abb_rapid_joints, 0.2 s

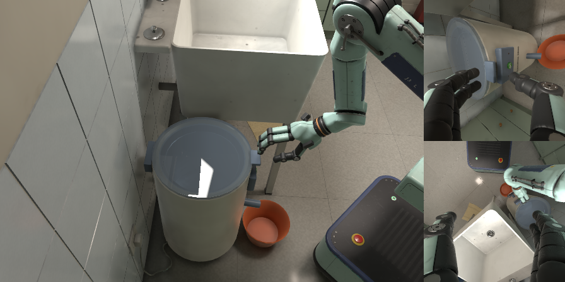R joints -39 37 5 68 -52 109 -79, 525 86 1077, 0 0 -100, 0 100 0, 152, tips 0 -92 177, 15 90 178, -15 90 178. L joints 0 59 -3 131 -153 74 154, 532 311 602, 48 48 -73, -52 -51 -68, 60, tips 0 42 177, 15 -40 178, -15 -40 178. Torso joints 377. Camera 174 941 1509, 45 -44 -78, -67 -74 3
T_ROB_R: MoveAbsJ [-39.2,37.4,5.1,67.6,-52.3,108.6,-78.8], vmax, fine, tool0;
T_ROB_R: g_MoveTo 152.3;
T_ROB_R: Set_thumb [0.0,-91.8,176.7];
T_ROB_R: Set_index [15.2,90.1,178.2];
T_ROB_R: Set_middle [-15.2,90.1,178.2];
T_ROB_L: MoveAbsJ [-0.3,59.5,-3.2,131.3,-152.5,74.3,154.0], vmax, fine, tool0;
T_ROB_L: g_MoveTo 59.8;
T_ROB_L: Set_thumb [0.0,42.2,176.9];
T_ROB_L: Set_index [15.2,-40.1,178.1];
T_ROB_L: Set_middle [-15.2,-40.1,178.1];
Set_torso [377.3];

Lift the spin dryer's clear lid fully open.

T_ROB_L: MoveAbsJ [1.9,60.6,-4.1,128.3,-154.1,72.5,153.6], vmax, fine, tool0;
T_ROB_L: g_MoveTo 60.1;
T_ROB_L: Set_thumb [0.0,42.3,177.0];
T_ROB_L: Set_index [15.2,-40.4,178.2];
T_ROB_L: Set_middle [-15.2,-40.4,178.2];
